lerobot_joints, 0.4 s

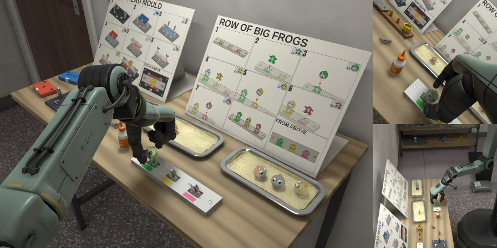R joints -37 1 100 -11 -67 18, 498 290 59, -2 -1 -100, 94 34 -2, 26, tips 19 25 149, 20 88 150, 8 52 89, -13 48 80. Torso joints 751. Camera 197 -237 551, 50 65 -57, 77 -63 -3
{"j1.pos": -36.7, "j2.pos": 1.5, "j3.pos": 100.1, "j4.pos": -11.0, "j5.pos": -67.4, "j6.pos": 18.1, "grip.pos": 23, "thumb_x.pos": 19.3, "thumb_y.pos": 24.8, "thumb_z.pos": 148.6, "index_x.pos": 19.7, "index_y.pos": 87.9, "index_z.pos": 150.1, "middle_x.pos": 7.8, "middle_y.pos": 52.2, "middle_z.pos": 89.2, "ring_x.pos": -13.3, "ring_y.pos": 48.3, "ring_z.pos": 79.7, "t1.pos": 750.7}

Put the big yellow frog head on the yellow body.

{"j1.pos": -35.2, "j2.pos": 2.4, "j3.pos": 104.1, "j4.pos": -11.3, "j5.pos": -72.8, "j6.pos": 17.9, "grip.pos": 20, "thumb_x.pos": 19.3, "thumb_y.pos": 27.8, "thumb_z.pos": 148.6, "index_x.pos": 19.7, "index_y.pos": 83.9, "index_z.pos": 150.1, "middle_x.pos": 7.4, "middle_y.pos": 52.9, "middle_z.pos": 89.0, "ring_x.pos": -13.3, "ring_y.pos": 48.3, "ring_z.pos": 79.9, "t1.pos": 750.7}
